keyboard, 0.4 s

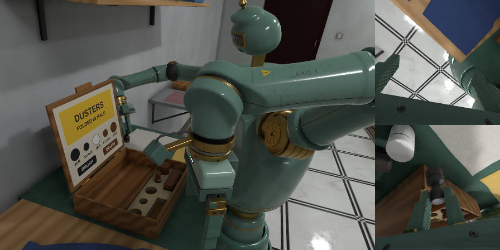R -218 560 1057, 32 87 -38, 75 1 66, 20. L 52 322 341, 0 100 0, -20 0 98, 110. Base. Camera 688, 4 43 90, 100 -10 0

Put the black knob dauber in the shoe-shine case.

R> d63 r19 w23 x20
